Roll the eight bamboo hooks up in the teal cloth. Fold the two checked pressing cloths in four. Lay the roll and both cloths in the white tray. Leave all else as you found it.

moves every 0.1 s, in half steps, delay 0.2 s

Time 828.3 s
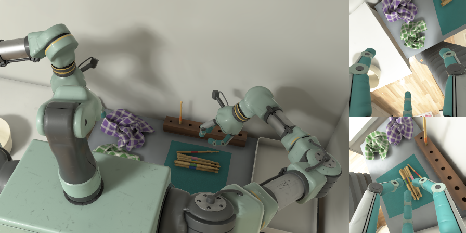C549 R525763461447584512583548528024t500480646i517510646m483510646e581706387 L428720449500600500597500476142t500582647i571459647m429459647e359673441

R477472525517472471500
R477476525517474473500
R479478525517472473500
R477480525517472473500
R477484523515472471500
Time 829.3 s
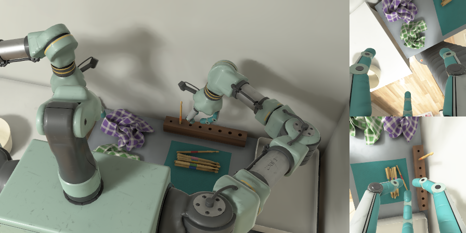C549 R516756473479596519573502568024t500480646i517510646m483510646e570698403 L428720449500600500597500476142t500582647i571459647m429459647e359673441

R470490537517474475500
R470490537515474475500
R470490539515476475500
R472490537515476475500
R472492535517474475500
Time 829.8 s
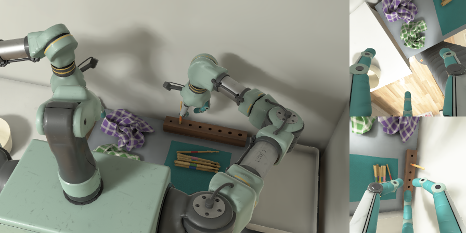C549 R511754481491596526560484579024t500480646i517510646m483510646e561696411 L428720449500600500597500476142t500582647i571459647m429459647e359673441

R475494531517474473500
R477494529517474473500
R481494525515474473500
R483494521515474475500
R487496513515474475500
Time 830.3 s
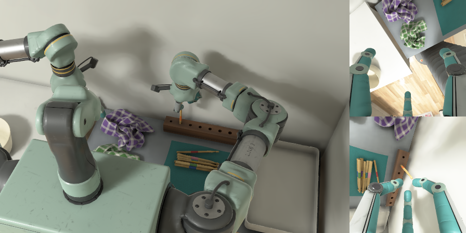C549 R505753489505593537537464585024t500480646i517510646m483510646e553695416 L428720449500600500597500476142t500582647i571459647m429459647e359673441

R492496508515476477500
R496500502511484482500
R500504500
R502512498
R502516498
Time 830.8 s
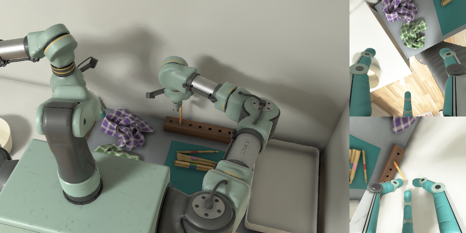C549 R504753491511588545521453586024t500480646i517510646m483510646e550696417 L428720449500600500597500476142t500582647i571459647m429459647e359673441

R502522498
R500524498
R500526498
R500524498
R502524498
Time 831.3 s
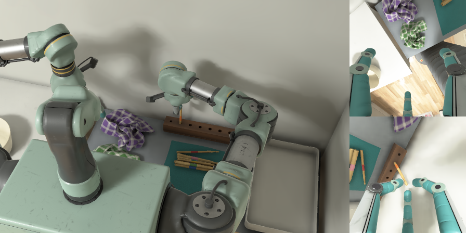C549 R504759491511588545521453586024t500480646i517510646m483510646e549699416 L428720449500600500597500476142t500582647i571459647m429459647e359673441

R502524498
R502524498
R502524500
R502520500
R502514500
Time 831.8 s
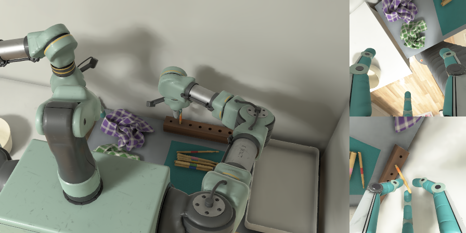C549 R504764492511588545521453586024t500480646i517510646m483510646e548702416 L428720449500600500597500476142t500582647i571459647m429459647e359673441

hold
hold
hold
R500498496t500503500i497498500m503498500
Rt500504500i496498500
Rt500504500i496498500m503498500
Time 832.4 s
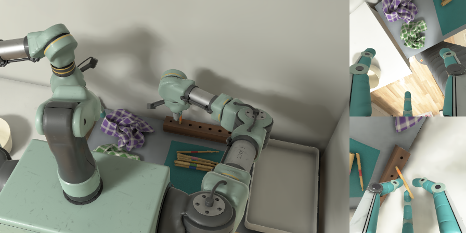C549 R504766492511588545521453586021t500482646i516509646m484509646e547704416 L428720449500600500597500476142t500582647i571459647m429459647e359673441

Rt500504500i496498500m504498500
Rt500504500i496498500
Rt500504500i496497500m504498500
Rt500504500i496497500m504498500
Rt500504500i496497500m504498500
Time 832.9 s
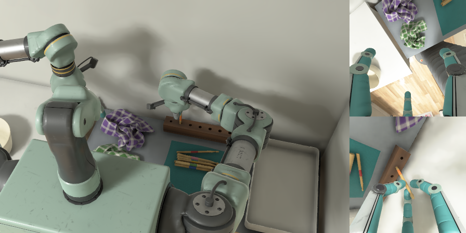C549 R504766492511588545521453586009t500488646i511506647m489506646e547704416 L428720449500600500597500476142t500582647i571459647m429459647e359673441

Rt500501500i499500500m500499500
Rt500502498i495497497m504497497
Rt500505496i491495494m509495494
Rm509496495
Rt500505498m508497496
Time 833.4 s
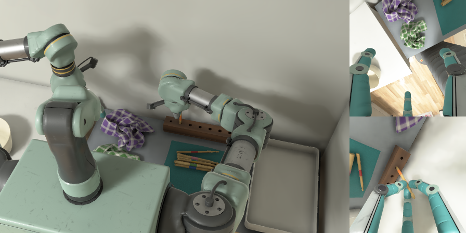C549 R504766492511588545521453586005t500490646i509505646m490505646e547704416 L428720449500600500597500476142t500582647i571459647m429459647e359673441

Ri493497496
hold
Ri492497496
hold
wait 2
R502496498
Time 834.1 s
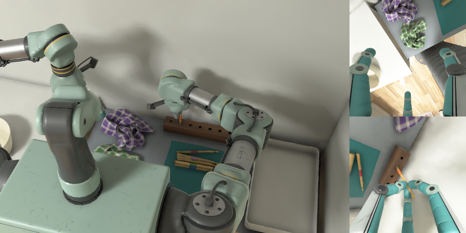C549 R504766492511588545521453586005t500490646i509505646m491505646e547704416 L428720449500600500597500476142t500582647i571459647m429459647e359673441

R504496496
hold
R504496496
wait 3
R502484498
R502470498
R502458498
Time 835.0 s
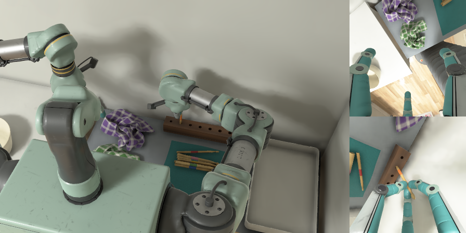C549 R505766492511588545521453586005t500490646i509505646m491505646e547703416 L428720449500600500597500476142t500582647i571459647m429459647e359673441

R502456496
R502458496
R500460496
R500464496
R502470496m508497496
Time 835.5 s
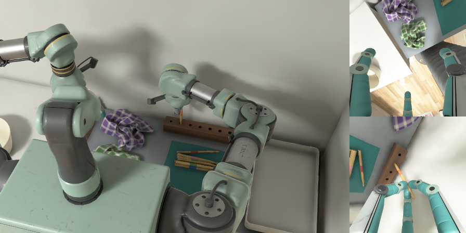C549 R505758492511588545521453586005t500490646i509505646m491505646e549699416 L428720449500600500597500476142t500582647i571459647m429459647e359673441

R502476498
R502484496500500502500
R502490494496508508500
R502494490491516516500
R505494482489522524500
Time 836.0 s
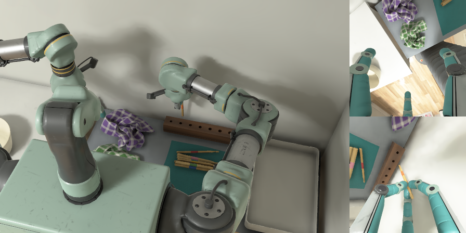C549 R505754492511589545522454586004t500491645i509505646m491505646e550697417 L428720449500600500597500476142t500582647i571459647m429459647e359673441

R507496474487524525500
R510496466487526527500
R510498460485526527500
R512496455485526527500t500503499i491497496m509497496
R512498451485526525500
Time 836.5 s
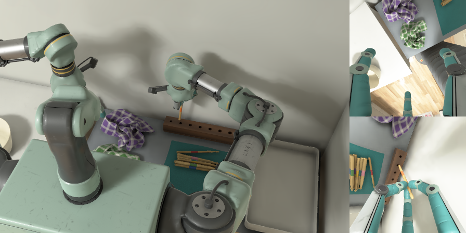C549 R506753487502593536544467584004t500491645i509505646m491505646e554696415 L428720449500600500597500476142t500582647i571459647m429459647e359673441

R514498449485526525500
R514498449485526525500
R516498451485526527500
R518498453485526527500
R518498459485526527500
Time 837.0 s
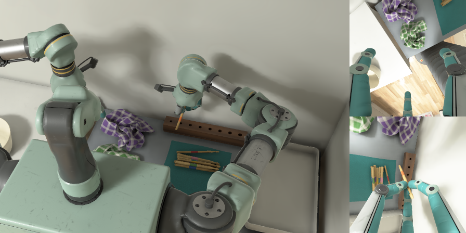C549 R508754478491596527561484577004t500491646i509505646m491505646e562697410 L428720449500600500597500476142t500582647i571459647m429459647e359673441

R518498463485526525500
R520500467485526525500
R519502471485528527500
R519504473485528529500
R519506473483528529500
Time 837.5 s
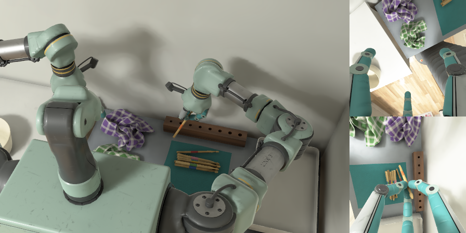C549 R511754470478595520576504565004t500491646i509505646m491505646e570698403 L428720449500600500597500476142t500582647i571459647m429459647e359673441

R521510473483526529500
R521512475483526527500
R521514475485526527500
R521516475485528527500i490498495m509497495
R523520475485528529500
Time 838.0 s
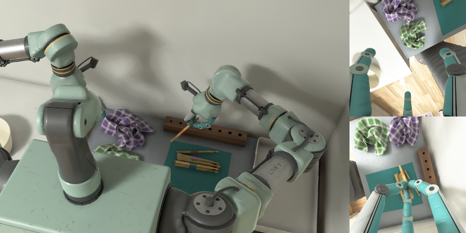C549 R514756465462591514584528547004t500491646i509505646m491505646e576702396 L428720449500600500597500476142t500582647i571459647m429459647e359673441

R523522475483528529500
R523526477483526529500i491497495
R523528477483526527500t500502499
R523530479485526527500
R525530479485528527500
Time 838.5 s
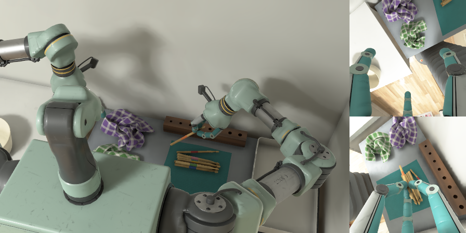C549 R519761460445583513582551524004t500491646i509505646m491505646e580707388 L428720449500600500597500476142t500582647i571459647m429459647e359673441

R525532479485528529500
R525532479483528529500
R527536481483526529500
R527536483483526527500
R527538485485526527500
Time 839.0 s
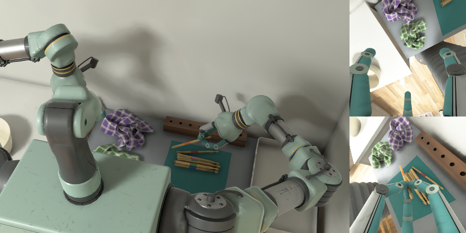C549 R523767457433573515574567504004t500491646i509505646m491505646e583714380 L428720449500600500597500476142t500582647i571459647m429459647e359673441

R527536485485526525500
R519526489489520520500
hold
hold
hold
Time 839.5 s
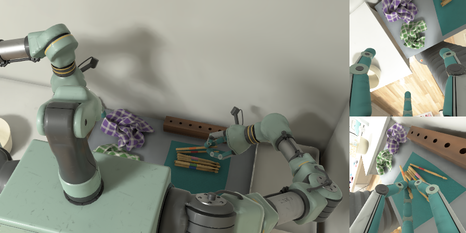C549 R528774454424562521560579484004t500491646i509505646m491505646e582719374 L428720449500600500597500476142t500582647i571459647m429459647e359673441

hold
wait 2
R496496498m509498495
hold
Rm509498496
hold
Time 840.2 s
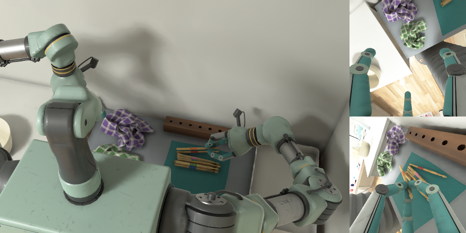C549 R528774454424561521559579484004t500491646i509505646m491505646e582719374 L428720449500600500597500476142t500582647i571459647m429459647e359673441

R498498498
Rm510497495
hold
R500502498t500501499i493498496m507498496
R500510498t500500499i494499497m506499497
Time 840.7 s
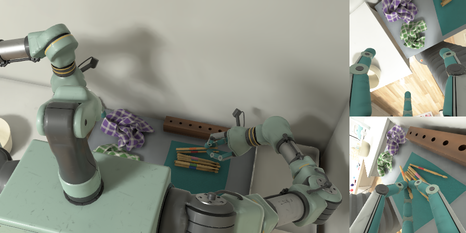C549 R528774454424562521559579484004t500491646i509505646m491506646e582719374 L428720449500600500597500476142t500582647i571459647m429459647e359673441

R502518498t500499500i495499498m505499498
R502522498m504499498
R504522498i496499498
R504522498m503499499
R504522498i498499499
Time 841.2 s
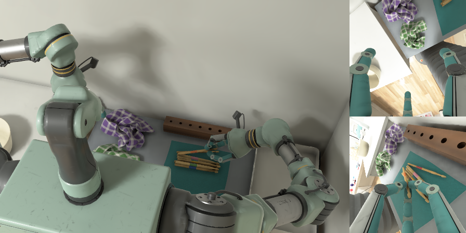C549 R529779455424561521559579484005t500489646i508505646m491506646e581721375 L428720449500600500597500476142t500582647i571459647m429459647e359673441

R504522496i499499499
R504522496
R504522496
R504520496
R504518494m502498499
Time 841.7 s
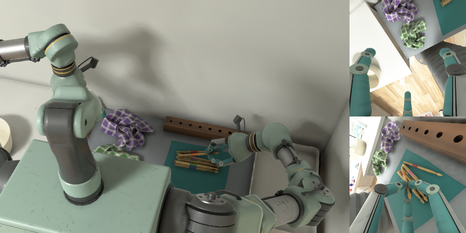C549 R530783454424561521559579484006t500489646i509506646m491506646e579724375 L428720449500600500597500476142t500582647i571459647m429459647e359673441

R502516494
R502516494i499499500
R502514496
R502514496
R502512496m501499500
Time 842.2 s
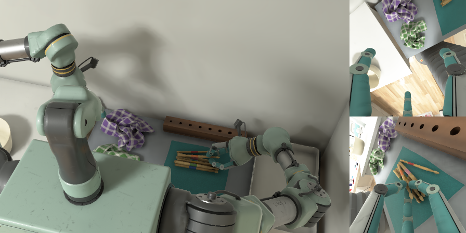C549 R530787454424561521559579484007t500488646i509506646m491506646e578725375 L428720449500600500597500476142t500582647i571459647m429459647e359673441

Rt500501500i500500499m501500500
Rt500498500i501501500m499501500
Rt500497500i503502500m498501500
Rt500495500i503502500m496502500
Rt500494500i506503500m494503500
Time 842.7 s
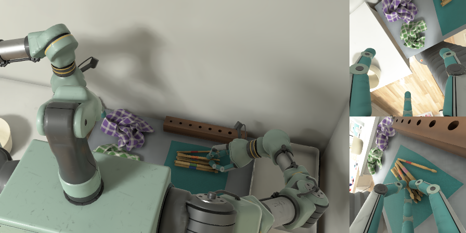C549 R531789454424561521559579484011t500486646i511507646m489507647e577726375 L428720449500600500597500476142t500582647i571459647m429459647e359673441

Rt500495500m494503500
Ri504502500
Rt500498500i503501500
Rm499500500
hold
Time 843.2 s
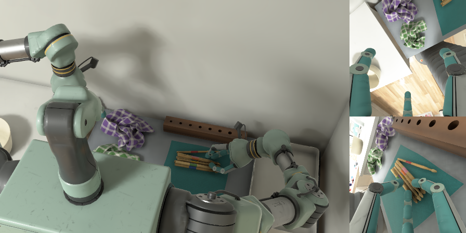C549 R531789454424562521559579484024t500480646i517510646m483510647e577726375 L428720449500600500597500476142t500582647i571459647m429459647e359673441

hold
R502480496
R504464496
R506450496
R506448496
